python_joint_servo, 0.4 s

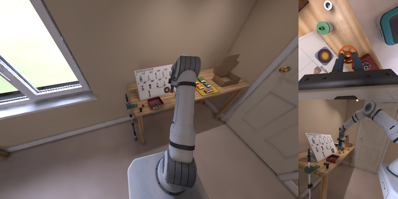R joints 22 46 77 0 56 -90, 659 -247 141, 1 0 -100, -92 38 -1, 23. Torso joints 466. Camera 2 131 749, 68 -16 -71, -23 -97 0
arm.servo_j([0.393, 0.806, 1.347, 0.006, 0.977, -1.574])
arm.gripper.move(0.023)
torso.move(0.466)

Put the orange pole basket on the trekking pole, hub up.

arm.servo_j([0.280, 0.678, 1.416, 0.000, 1.035, -1.361])
arm.gripper.move(0.000)
